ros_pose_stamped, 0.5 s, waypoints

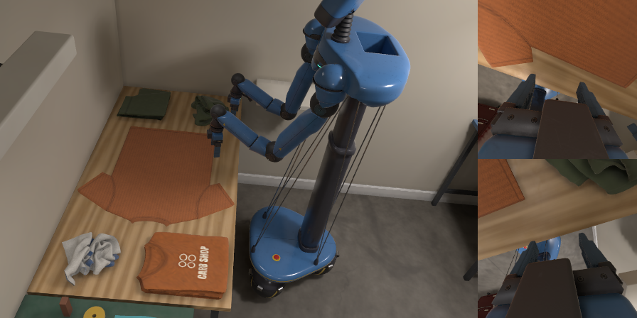R 415 -358 124, 0 0 -100, -14 -99 0, 82. L 499 17 163, 0 0 -100, 23 -97 0, 84. Base. Camera 461 1571 1479, -4 -75 -66, -99 -3 10
right_pose: {position: {x: 0.4149, y: -0.3579, z: 0.1240}, orientation: {x: 0.998, y: -0.070, z: -0.001, w: 0.002}}
right_gripper: {position: 0.0821}
left_pose: {position: {x: 0.4994, y: 0.0173, z: 0.1630}, orientation: {x: 0.993, y: 0.115, z: 0.001, w: 0.002}}
left_gripper: {position: 0.0838}
base: {forward: 0.0000, left: 0.0000, turn_left: 0.000}

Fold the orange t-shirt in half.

right_pose: {position: {x: 0.4575, y: -0.3175, z: 0.1114}, orientation: {x: 0.987, y: -0.163, z: 0.000, w: 0.001}}
right_gripper: {position: 0.0741}
left_pose: {position: {x: 0.4654, y: 0.0986, z: 0.1334}, orientation: {x: 0.962, y: 0.272, z: -0.001, w: -0.003}}
left_gripper: {position: 0.0768}
base: {forward: 0.0000, left: -0.0002, turn_left: 0.000}
